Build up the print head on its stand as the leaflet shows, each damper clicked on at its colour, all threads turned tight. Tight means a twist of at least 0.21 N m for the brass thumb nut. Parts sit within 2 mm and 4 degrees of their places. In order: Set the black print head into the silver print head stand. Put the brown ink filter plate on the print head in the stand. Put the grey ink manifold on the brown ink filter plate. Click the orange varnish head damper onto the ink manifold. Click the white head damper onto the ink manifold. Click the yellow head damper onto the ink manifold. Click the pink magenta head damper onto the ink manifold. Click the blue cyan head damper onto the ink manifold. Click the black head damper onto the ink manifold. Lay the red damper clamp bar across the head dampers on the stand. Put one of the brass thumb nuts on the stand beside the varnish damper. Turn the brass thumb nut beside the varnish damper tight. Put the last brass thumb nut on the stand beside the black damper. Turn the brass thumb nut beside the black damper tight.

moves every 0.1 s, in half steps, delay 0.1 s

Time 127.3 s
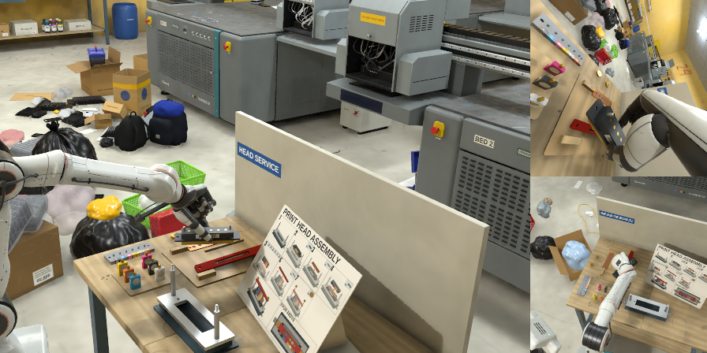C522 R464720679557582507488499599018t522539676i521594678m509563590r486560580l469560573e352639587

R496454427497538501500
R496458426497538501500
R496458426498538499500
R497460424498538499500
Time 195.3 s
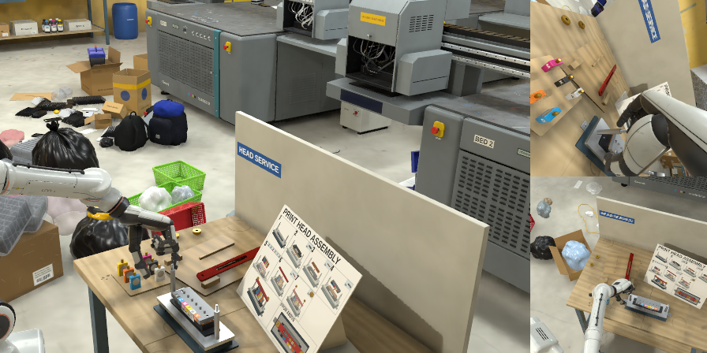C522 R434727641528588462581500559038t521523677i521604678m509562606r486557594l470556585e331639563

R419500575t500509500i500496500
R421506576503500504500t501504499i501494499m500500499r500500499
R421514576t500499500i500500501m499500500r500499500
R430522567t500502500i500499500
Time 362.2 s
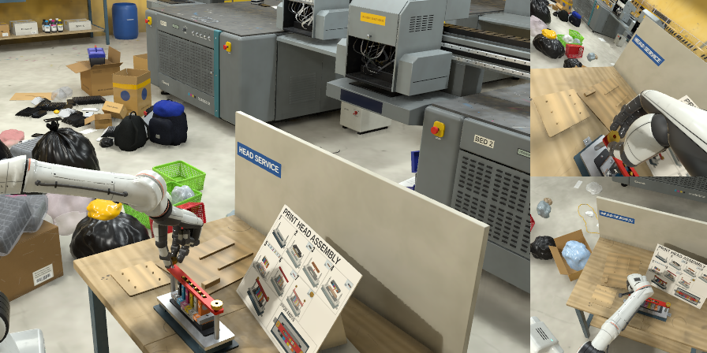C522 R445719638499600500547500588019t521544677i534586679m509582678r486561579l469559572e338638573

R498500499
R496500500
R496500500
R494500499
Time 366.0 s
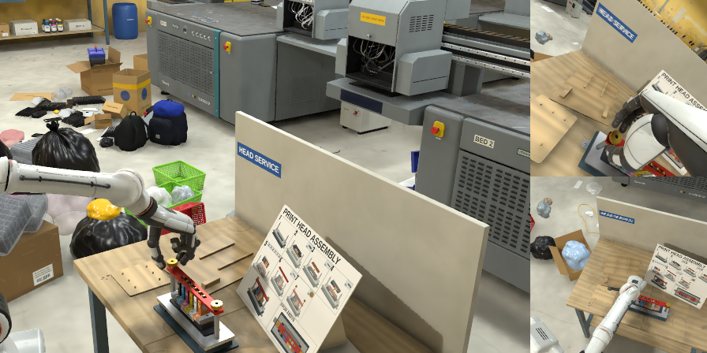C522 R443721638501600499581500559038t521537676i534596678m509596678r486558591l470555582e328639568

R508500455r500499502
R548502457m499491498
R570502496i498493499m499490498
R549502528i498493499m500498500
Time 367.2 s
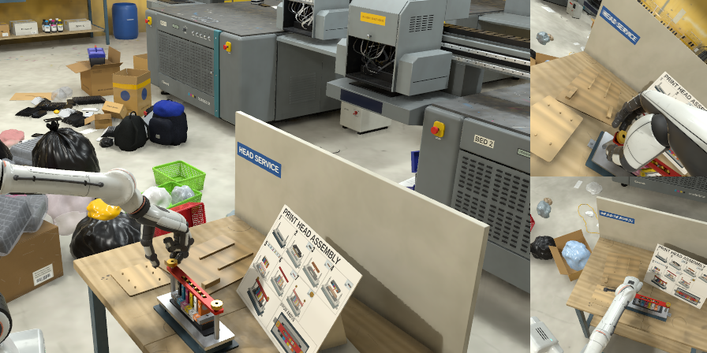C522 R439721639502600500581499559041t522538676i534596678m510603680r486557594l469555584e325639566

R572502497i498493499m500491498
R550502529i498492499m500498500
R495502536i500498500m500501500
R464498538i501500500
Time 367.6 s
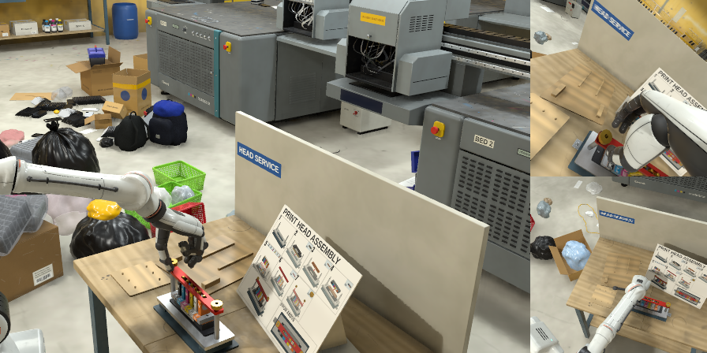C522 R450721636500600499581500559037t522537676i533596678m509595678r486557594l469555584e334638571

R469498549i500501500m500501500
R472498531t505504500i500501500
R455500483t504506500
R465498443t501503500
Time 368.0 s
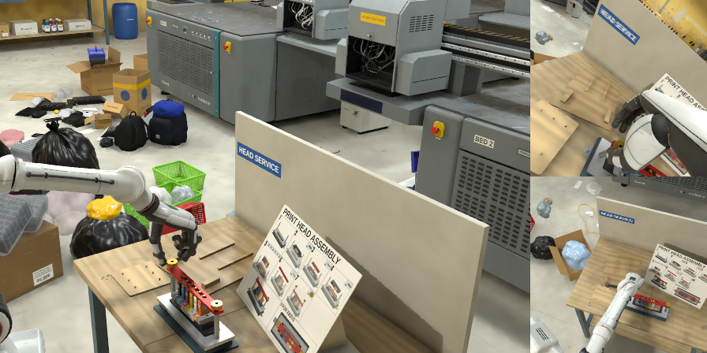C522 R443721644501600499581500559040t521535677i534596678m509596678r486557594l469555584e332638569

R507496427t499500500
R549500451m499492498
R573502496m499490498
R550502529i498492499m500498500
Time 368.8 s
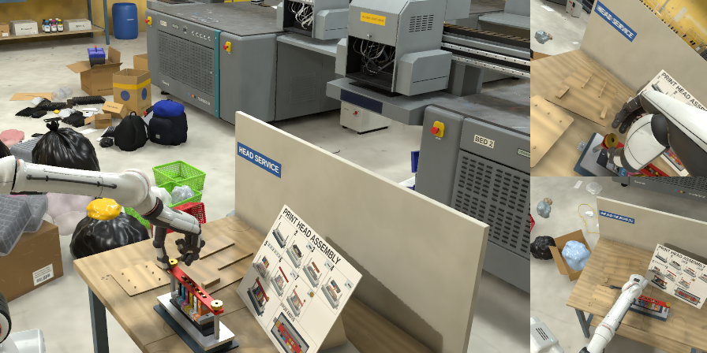C522 R446721640500600499581500559040t517534677i534595678m509595678r486557594l469555584e332638570

R455500483t504506499
R466498441t501502500
R511496429t499500500
R549500451
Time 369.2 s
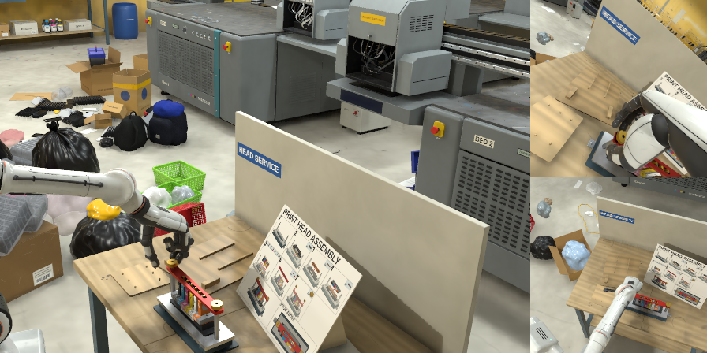C522 R439721639502600500581499559041t522538677i533596678m509604680r486557594l469555584e325639566

R572502497m500491497
R550502529i499492499m500498500
R495502536i500498500m501500500
R464498538i501500500m500501501
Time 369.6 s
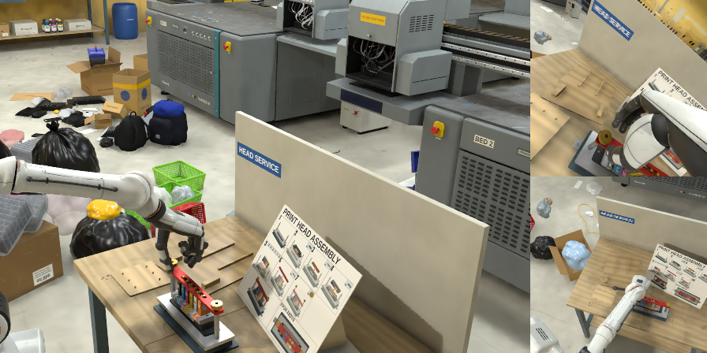C522 R450721636500600499581500559037t521537677i534596678m509595677r486557594l469555584e334638571

R471498550i500501500m500501500
R471498532t505503500
R455500483t504506499
R466498441t502502499
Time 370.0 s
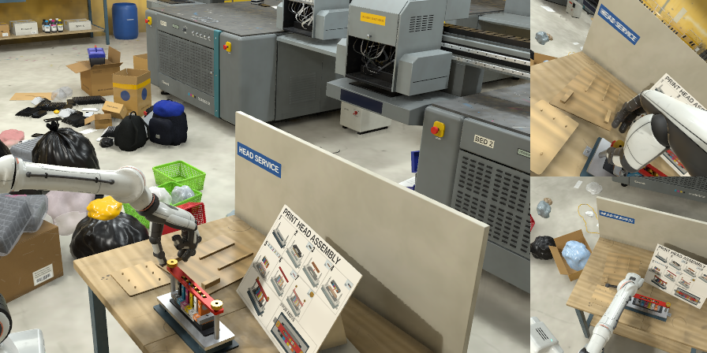C522 R443721644501600499581500559039t521535677i534596678m509596678r486557594l469555584e332638569

R509498428t500501500
R550500452t499499500m499491498
R573502496m499490497
R550502529i498492498m500498499
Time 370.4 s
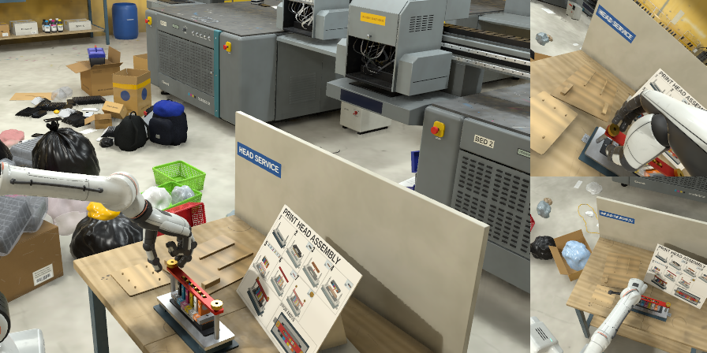C522 R444721633502600500581499559041t522537677i535602679m509597678r486557594l469555584e326639568

R495502536i500498500
R463498539i500501500m500501501
R471498550i500501500
R474498532t504503500i500501500
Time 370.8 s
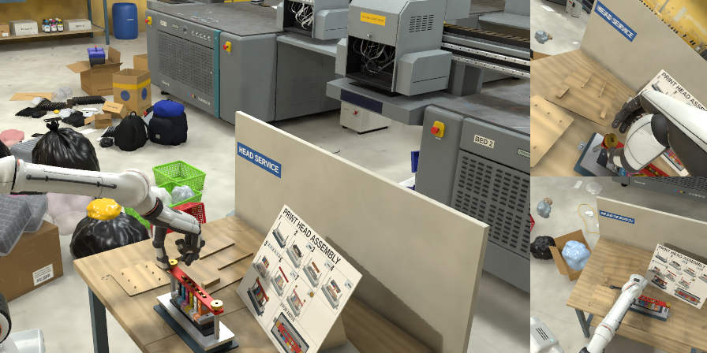C522 R446721640500600499581500559040t518534677i534595678m509595677r486557594l469555584e332638570

R455500483t503505500
R465498443
R509496428
R550502452t499500500
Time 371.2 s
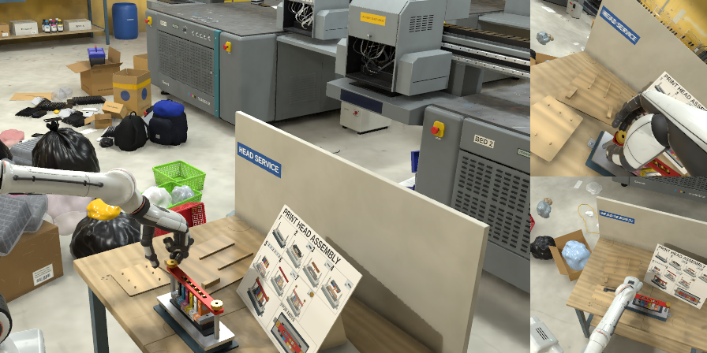C522 R439721639502600500581499559042t522537677i534596678m509604680r486557594l469555584e325639566

R572502497i498493499m500490497
R549502531i498492499m500498499
R495500536i500498500m500501500
R464498538i500501500
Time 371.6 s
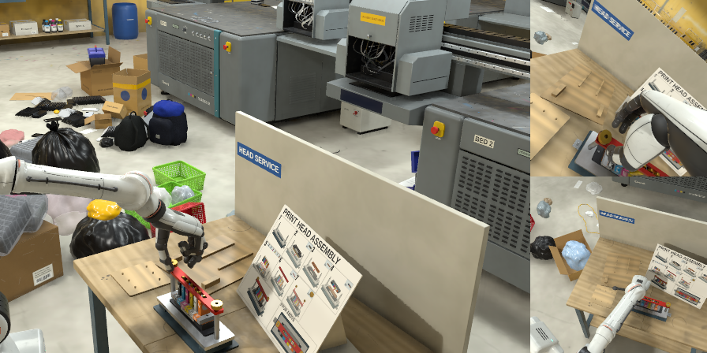C522 R450721636500600499581500559036t521537677i533596678m509595678r486557594l469555584e333638571

R471498550t504501500i500501500
R474500532i500501500
R455500483t504505499
R465498443
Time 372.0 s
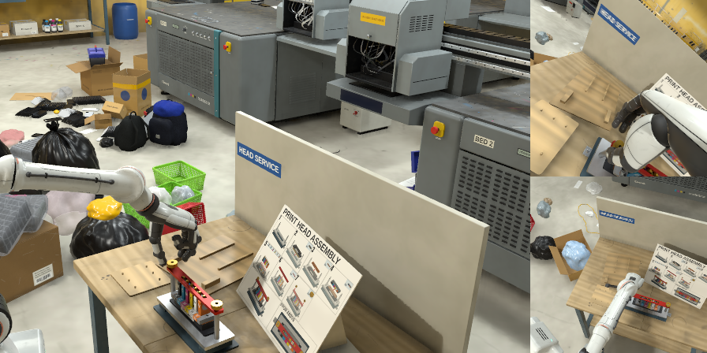C522 R443722644501600499581500559039t521535677i533596678m509596678r486557594l469555584e332638569

R509496428t500500499
R550500452t499499500m499491498
R572502497m500490497
R550502529i498492498m500498499
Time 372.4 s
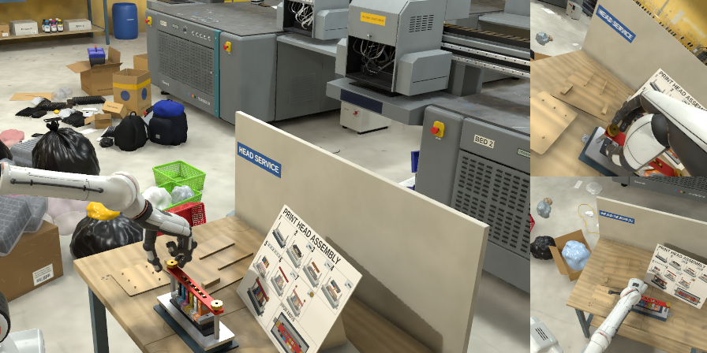C522 R444721633501600500581499559041t522537676i535602679m509597678r486557594l469555584e326639568

R496502537i500498500m500501500
R464498538
R469498549i500501500
R471498532t504504500i500501500
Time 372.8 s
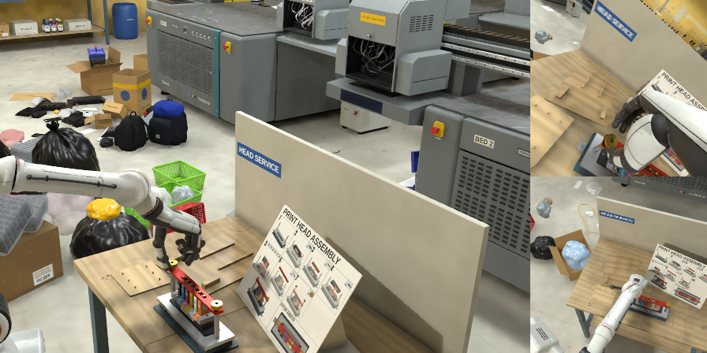C522 R446721640500600499581500559041t518533677i534595678m509596678r486557594l469555584e332638570

R455500483t504506500
R466498441t501502500
R509496428
R549500454t499499500m499491498
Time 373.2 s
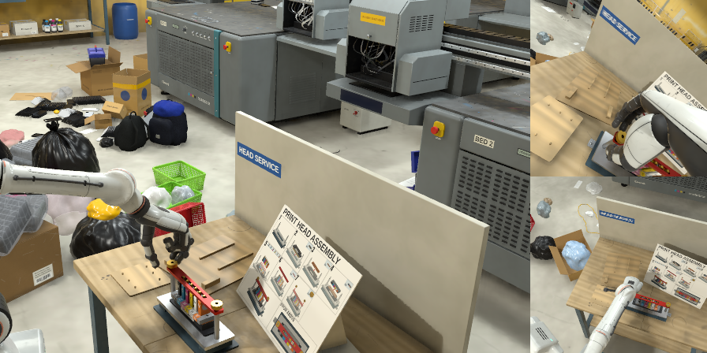C522 R439721638502600500581499559041t522538677i534596678m509604680r486557594l469555584e325639566

R572502497i498493499m500490498
R563502522i498492499m500498500
R534502518i500498500m500501500
Ri501500500
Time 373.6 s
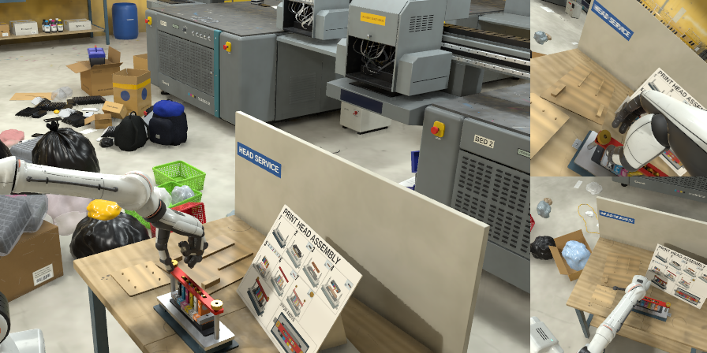C522 R451721636500600499581500559037t522537677i533596678m509594678r486557594l469555584e334638571

Ri500501500
Ri500501500
R486498506
R464498517
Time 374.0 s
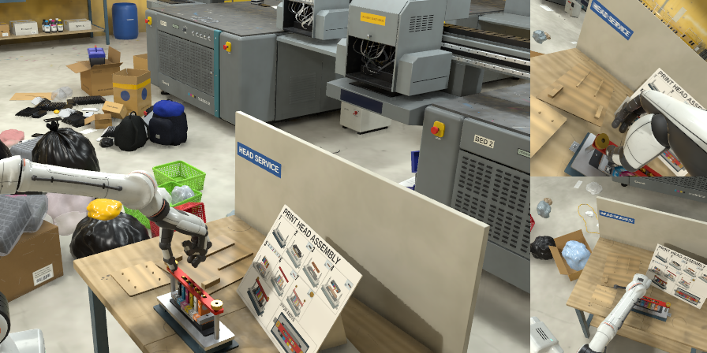C522 R452721636501600499581500559038t522537677i534596678m509596678r486557594l469555584e335638571

R458498532
R471500550
R472500531t505504499
R455500483t504506499
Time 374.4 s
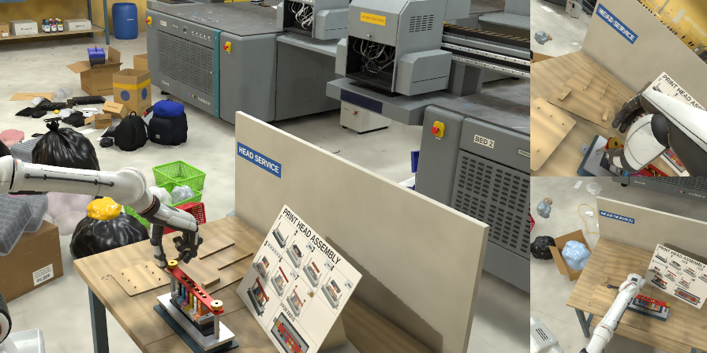C522 R445721643501600499581499559043t519532677i534596678m509596678r486557594l469555584e332638569

R465498443t501502500
R507498427t499500500
R550502449m500492498
R573502496m500490498
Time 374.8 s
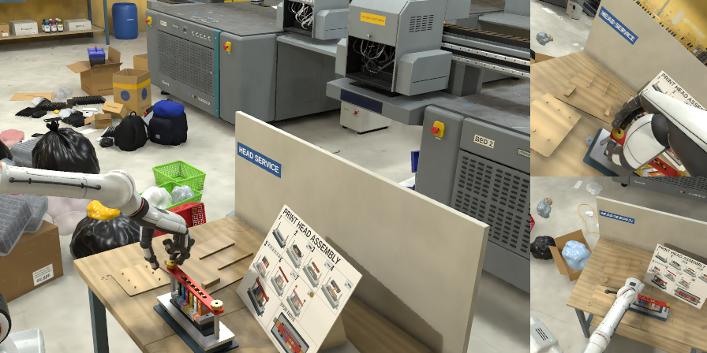C522 R440721635502600500581498559044t522537677i535601679m509604680r486557594l469555584e324639566

R550502529i498492498m500498499
R495502536i499498499
R464498538i499500500m500502500
R471498550i500501501
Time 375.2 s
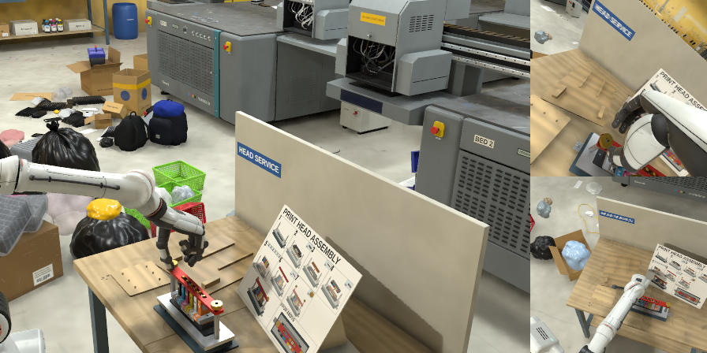C522 R448721638500600499581500559037t517536676i533595677m509595677r486557594l469555584e333638570

R472500531t506503500
R455502483t504505500
R465498443t501502500
R509496428
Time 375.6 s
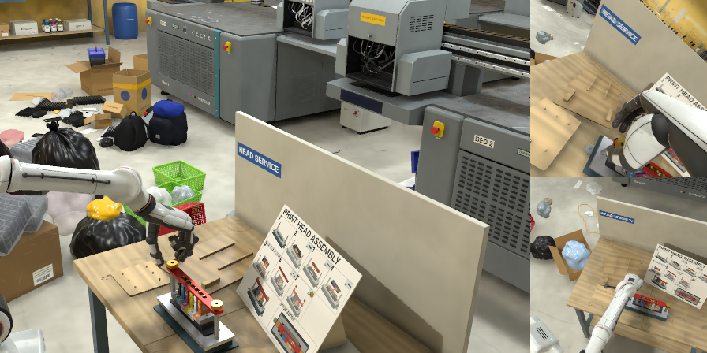C522 R440722642501600499581500559038t522536677i533596678m509597678r486557594l469555584e328639567

R551500448t499500500m499492499
R576502493m499489498
R552504525i498493498m500497499
R496502534i500499499
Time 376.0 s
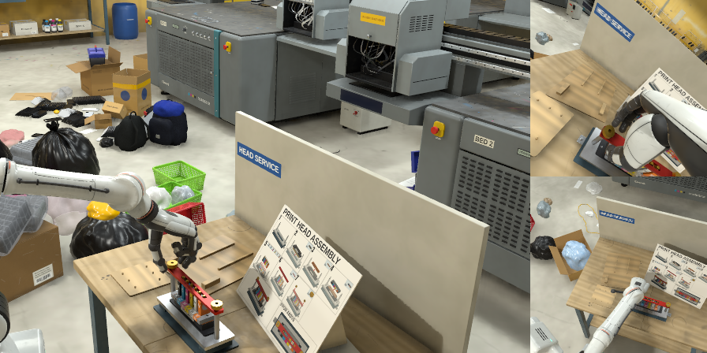C522 R448721634501600500581499559038t522537677i534597679m509596678r486557594l469555584e331638570

R464498538m500501500
R471498550
R471500532
R455500483t504506499
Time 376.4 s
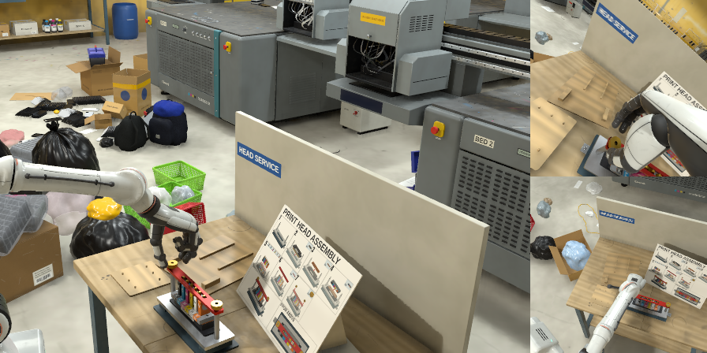C522 R445721643501600499581500559042t519532677i534596678m509596678r486557594l469555584e332638569

R466498441t501502499
R509496428
R550500452t499499500
R574502494i498496500m499489497
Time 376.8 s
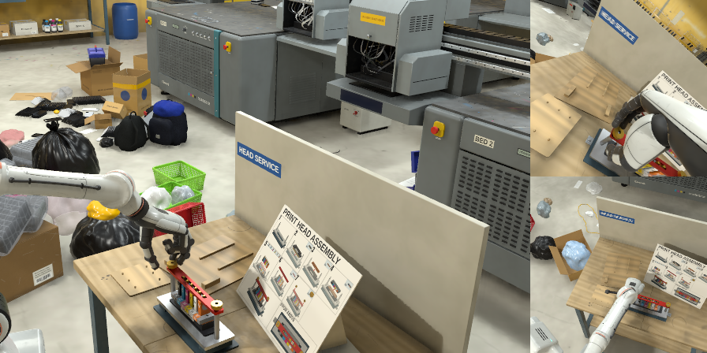C522 R440721636502600500581498559043t522538676i535600678m510605680r486557594l469555584e324639566

R551506527i498494499m500498499
R496502534
R464498538i500499500
R471498550i500501500
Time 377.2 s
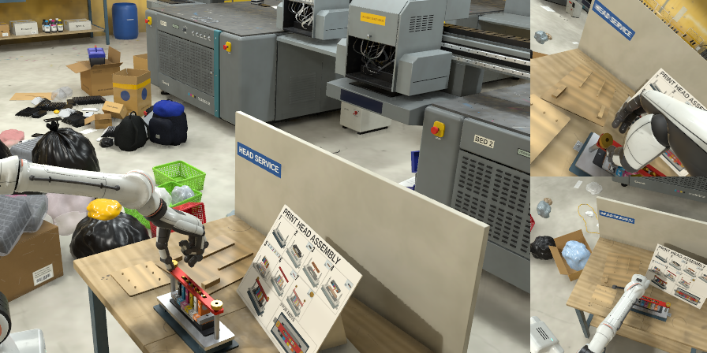C522 R448722638500600499581501559038t519536676i533595678m509595677r486557594l469555584e333638570

R489500530t504504500m500501501
R494500481
R495498454503492499500t501504500
R497498471504480497500
